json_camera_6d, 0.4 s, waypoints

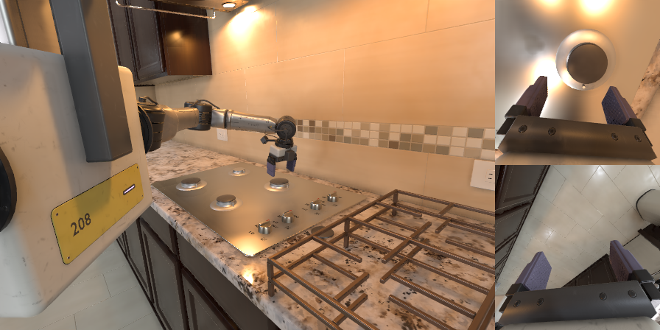R -3 145 -115, 6 96 26, -6 26 -96, 94. L 132 18 1030, -6 90 43, 84 -19 51, 87. Base. Camera 1289, -6 -96 -26
{"right": {"position": [-0.003, 0.145, -0.115], "rotation": [0.997, -0.043, -0.069, -0.055, 0.261, -0.964], "gripper": 0.094}, "left": {"position": [0.132, 0.018, 1.030], "rotation": [-0.537, -0.393, 0.746, 0.841, -0.188, 0.507], "gripper": 0.087}, "base": [0.000, 0.000, 0.000]}

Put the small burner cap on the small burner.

{"right": {"position": [-0.003, 0.145, -0.115], "rotation": [0.997, -0.043, -0.069, -0.055, 0.261, -0.964], "gripper": 0.094}, "left": {"position": [0.165, 0.049, 0.886], "rotation": [-0.567, -0.297, 0.768, 0.824, -0.191, 0.534], "gripper": 0.087}, "base": [0.000, 0.000, 0.000]}
